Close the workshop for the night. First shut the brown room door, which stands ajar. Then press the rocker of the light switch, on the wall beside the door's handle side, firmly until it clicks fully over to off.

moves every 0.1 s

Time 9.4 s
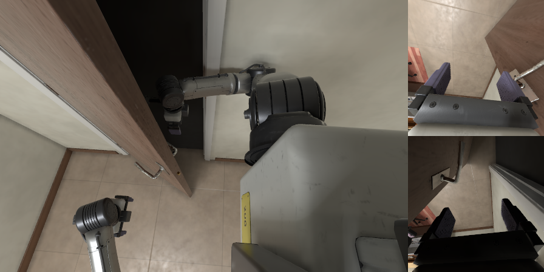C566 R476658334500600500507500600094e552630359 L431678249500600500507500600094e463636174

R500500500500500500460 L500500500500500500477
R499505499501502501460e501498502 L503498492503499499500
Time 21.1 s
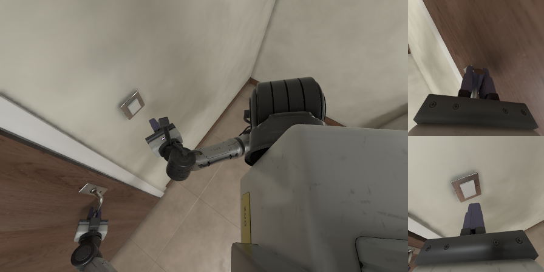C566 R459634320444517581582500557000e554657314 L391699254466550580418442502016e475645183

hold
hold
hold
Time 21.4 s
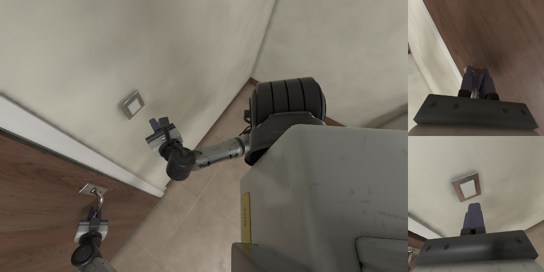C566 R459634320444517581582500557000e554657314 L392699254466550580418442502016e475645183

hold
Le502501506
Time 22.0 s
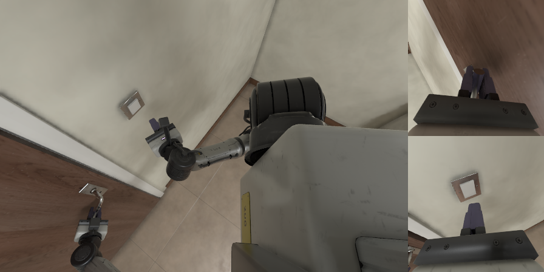C566 R459634320444517581582500557000e554657314 L391699255466550580418442502016e476645186

L499505505501498497500
L499505505
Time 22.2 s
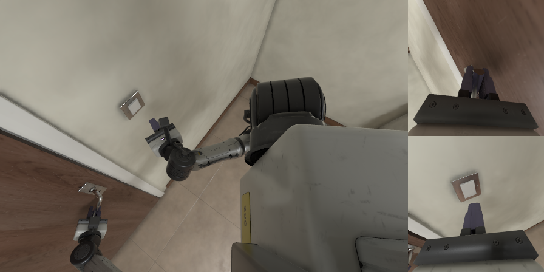C566 R459634320444517581582500557000e554657314 L390699256466550580418443501016e475645187

L499505505
L499505505501498498500
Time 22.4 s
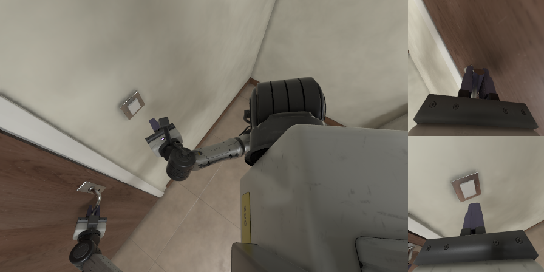C566 R459634320444517581582500557000e554657314 L389699256465550579418443500016e474644188

L499505505
L499505504
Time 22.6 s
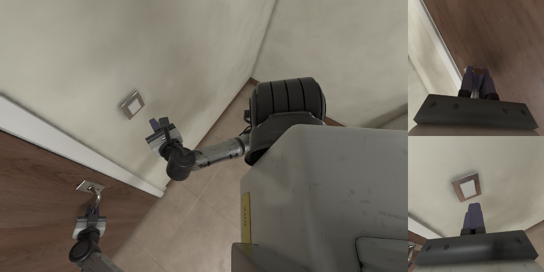C566 R459634320444517581582500557000e554657314 L388699257464549579418442499016e473643190

L499505504500499497500
L499505504500499497500
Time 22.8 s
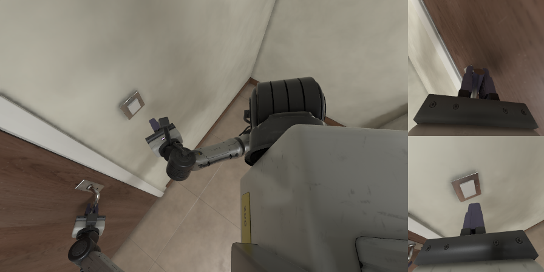C566 R459634320444517581582500557000e554657314 L388699258464550579418443499016e472641191

L501500500500500500500
hold
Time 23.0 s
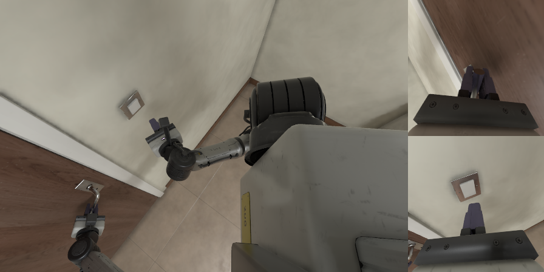C566 R459634320444517581582500557000e554657314 L387698257463550578419441500016e472642191

hold
hold
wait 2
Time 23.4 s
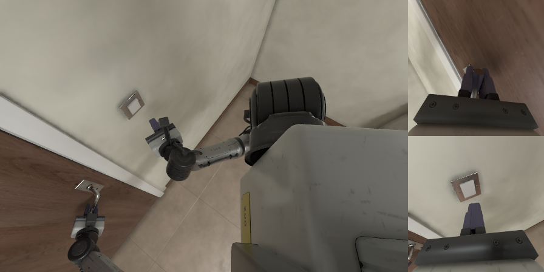C566 R459634320444517581582500557000e554657314 L387698257463550578419441500016e472642190

L498499499495500502500
L495495496489499506500
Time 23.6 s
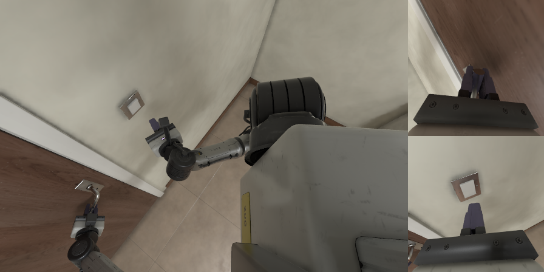C566 R459634320444517581582500557000e554657314 L387698257462552577420439502016e473642189

L494492495485499508500
L494491495484499509500
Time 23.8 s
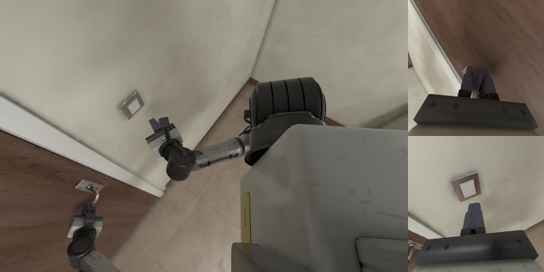C566 R460634320444517581582500557000e554657314 L386696255458557571425435509016e474644186

L494490495484499509500
L495490495485500509500
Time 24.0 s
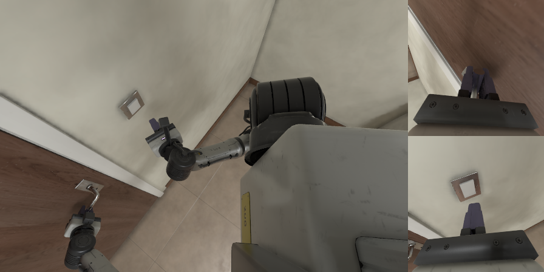C566 R460634320444517581582500557000e554657314 L385693254454562563430431517016e474645184

L495491496485500509500
L496491496486500508500
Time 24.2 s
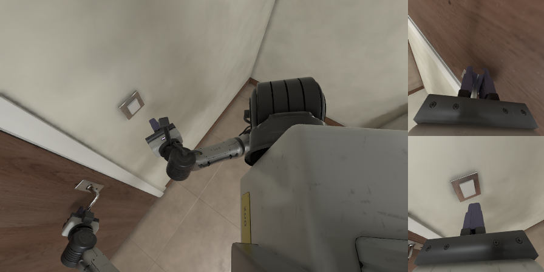C566 R460634320444517581582500557000e554657314 L384691253449565556435428524016e475645183

L496492497487500507500
L497494498490499506500
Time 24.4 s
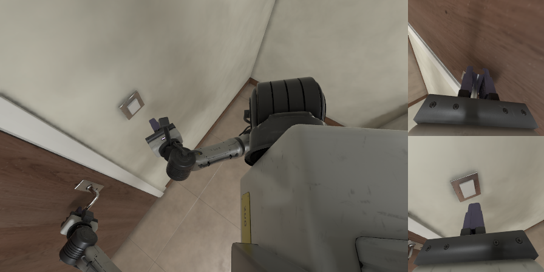C566 R460634320444517581582500557000e554657314 L384688252445567550439427531016e476646184

L497496498492499505500
L497498499494499503500
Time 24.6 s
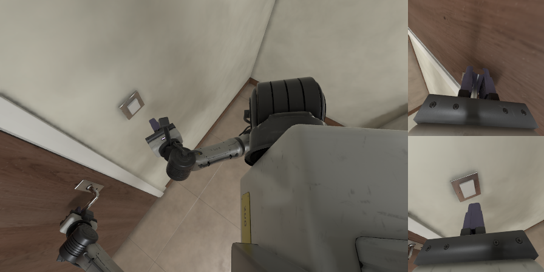C566 R460634320444517581582500557000e554657314 L384687252443568546442427536016e476646184

hold
hold
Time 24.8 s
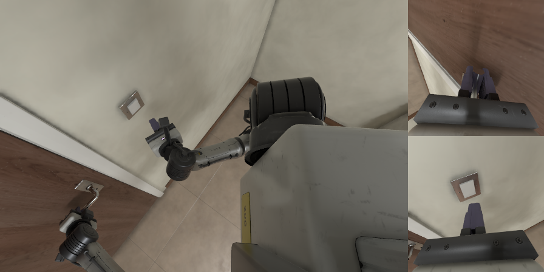C566 R460634320444517581582500557000e554657314 L383686252442568544442427537016e476646184

L501502497
L504502495499500501500
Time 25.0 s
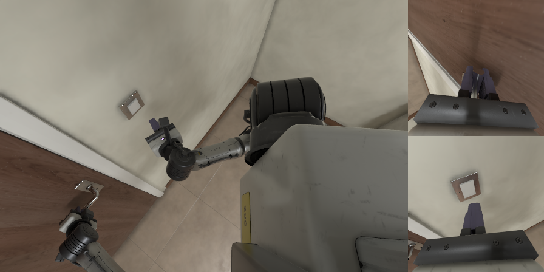C566 R459634320444517581582500557000e554657314 L384687252442568544442427537016e477646184

hold
L503502496
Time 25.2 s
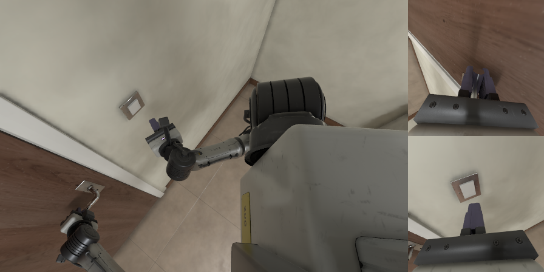C566 R459634320444517581582500557000e554657314 L384687251442568545443427537016e478647183

hold
hold
R492502508 L504501496499500500540
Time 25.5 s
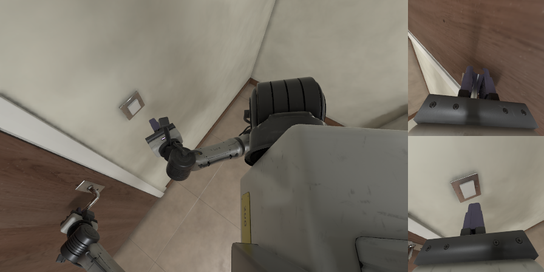C566 R459634320444517581582500557000e554657314 L384687251442568545443427537016e478647183

R482504518 L504500495499500500540
R473505526 L505499494499500500540
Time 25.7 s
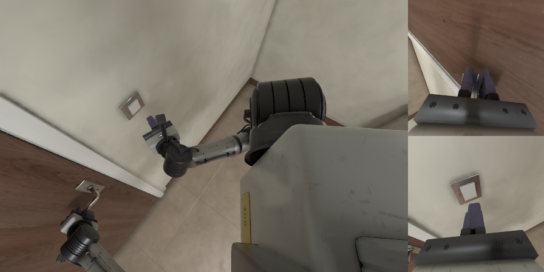C566 R456634324444517581582500557000e551657316 L384687251442568544443427537016e478647183

R471506528e477497519 L507497493499500500540
R474505526 L513490489499500500540
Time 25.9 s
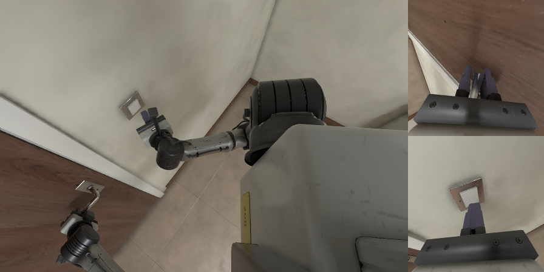C566 R449636330444517581582500557000e547656320 L385686250442568544443427537025e478647182

R478503522 L515484489500500500540
R483501515 L520476485500500500540
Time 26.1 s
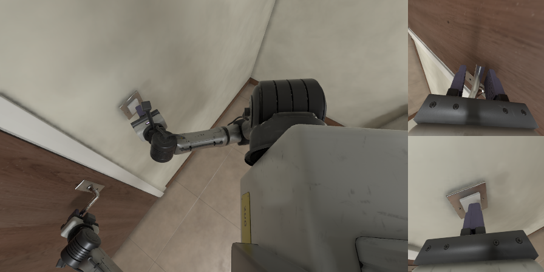C566 R444636335444517581582500557000e543656323 L388683248442568544443427537043e481649179

R488501509 L525470480500500500540e518510473
R491501506 L528468478500500500540e518509472
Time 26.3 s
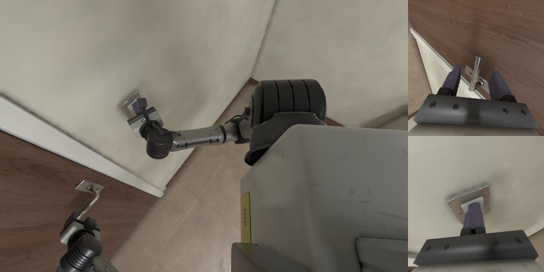C566 R442636337444517581582500557000e541656323 L393677244442568544443427538061e485652174

R492500505 L527468480500500500533e517507475
R493501505 L524472483e514506480
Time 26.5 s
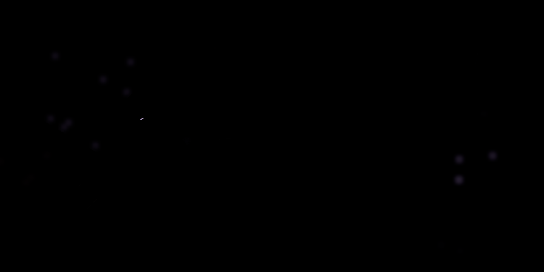C566 R440637338444517581582500557000e539656324 L399670239442568544443427538079e489653169

R494500504 L520476485e511504483
R494500505 L514482489e507502488
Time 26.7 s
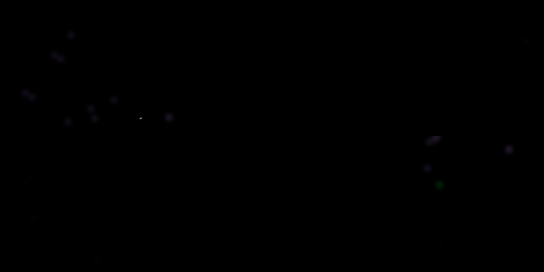C566 R440636338444517581582500557000e539655324 L404665236442569544443427538094e491654165

R495500504 L508487494
R502500499 L502494498
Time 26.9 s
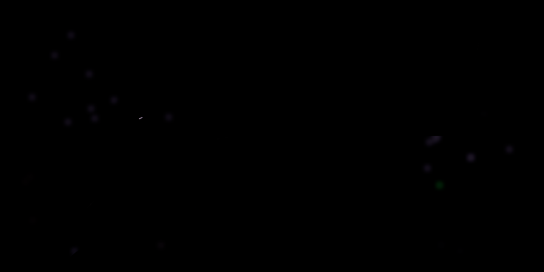C566 R440637338444517581582500557000e539655324 L407662234442568544443427538094e492654163

R509499494 L499498500
R510500493
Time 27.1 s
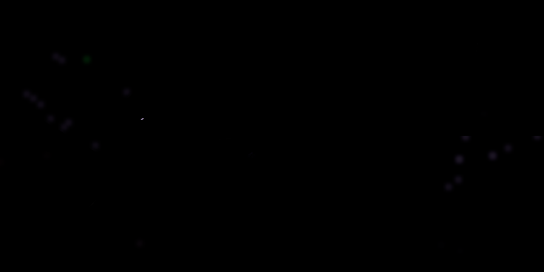C566 R441636337444517581582500557000e541656323 L406661234442568544443427538094e493655163

hold
hold
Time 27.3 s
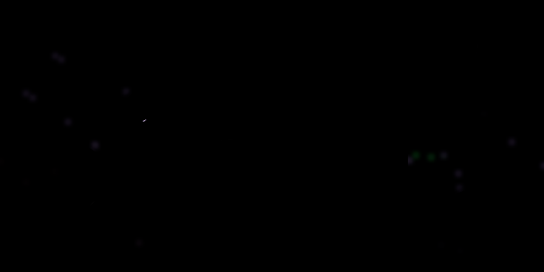C566 R443637336444517581582500557000e542656323 L407662234442568544443427538094e493654163

hold
hold
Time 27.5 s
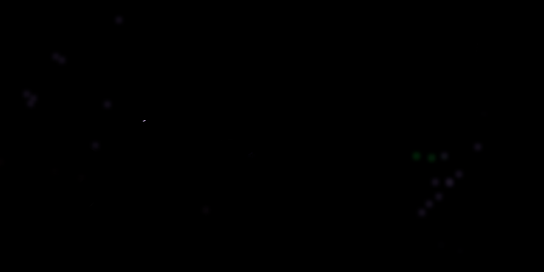C566 R443637336444517581582500557000e542656323 L406661234442568544443427538094e493655163

R513504491500500500540
R525508482500500500540e525500493
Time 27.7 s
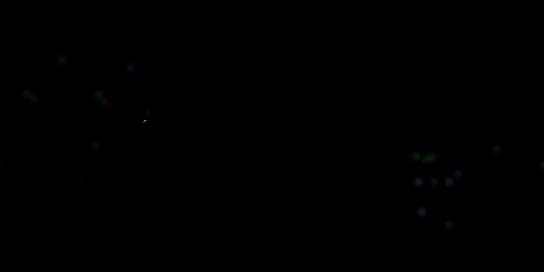C566 R444637335444517581582500557000e543656322 L406661234442568544443427538094e493655163

R533512476500500500540e532499491
R531511478500500500540
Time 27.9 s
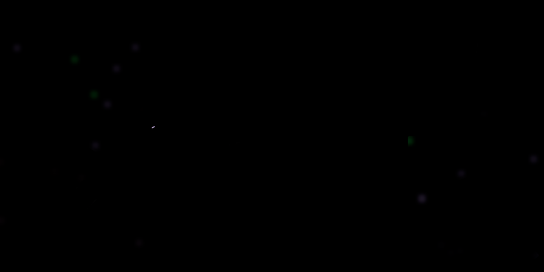C566 R451639330444517581582500557005e550656320 L407662234442568544443427538094e492655163

R526509482500500500540
R520507486500500500540
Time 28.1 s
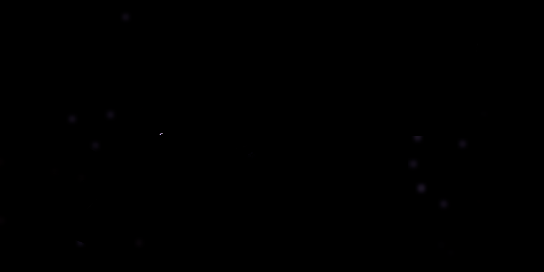C566 R457641326444517581582500557023e556655318 L407662234442568544443427538094e493655163

R513505490500500500540
R508503494500500500540
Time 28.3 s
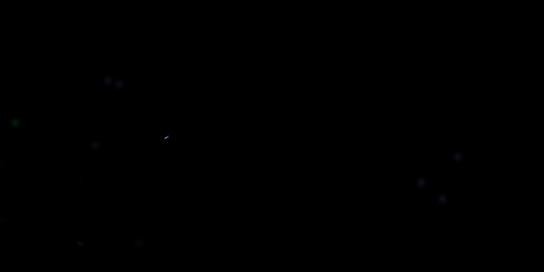C566 R460643324444517581582500557041e559655316 L407662234442568544443427538094e492655163

R504501498500500500540
R501500499500500500540
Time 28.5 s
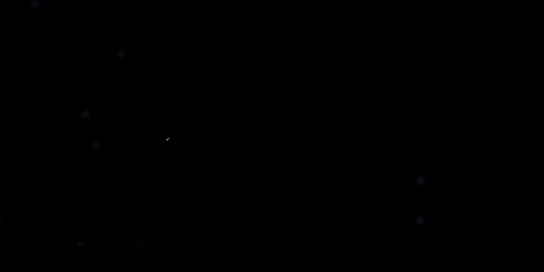C566 R461643323444517581582500557059e560655316 L407662234442568544443427538094e493655163

R500500500500500500535
hold
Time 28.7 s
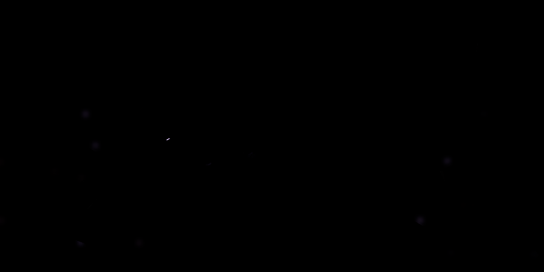C566 R461643323444517581582500557077e560655316 L406662234442568544443427538094e493655163

hold
hold
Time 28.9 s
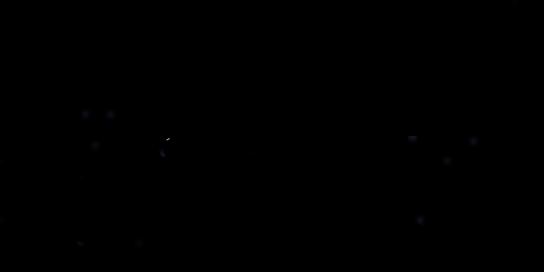C566 R461643323444517581582500557094e560655316 L407662234442568544443427538094e493655163

hold
hold
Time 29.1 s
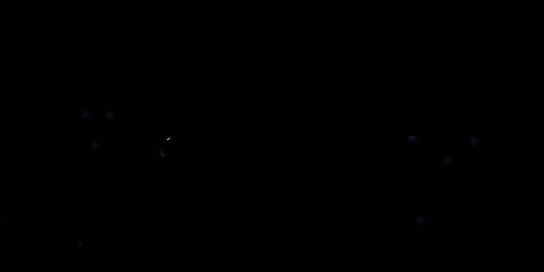C566 R461643323444517581582500557094e560655316 L407662234442568544443427538094e493655163

hold
hold
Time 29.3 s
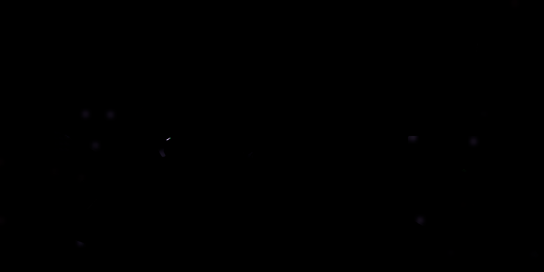C566 R461643323444517581582500557094e560655316 L407662234442568544443427538094e493655163

hold
hold
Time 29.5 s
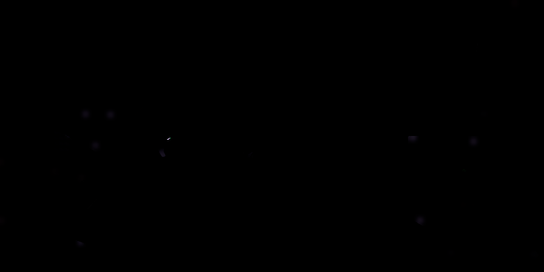C566 R461643323444517581582500557094e560655316 L407662234442568544443427538094e493655163

hold
hold
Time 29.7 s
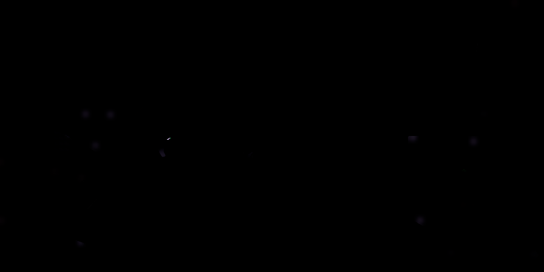C566 R461643323444517581582500557094e560655316 L407662234442568544443427538094e493655163

done
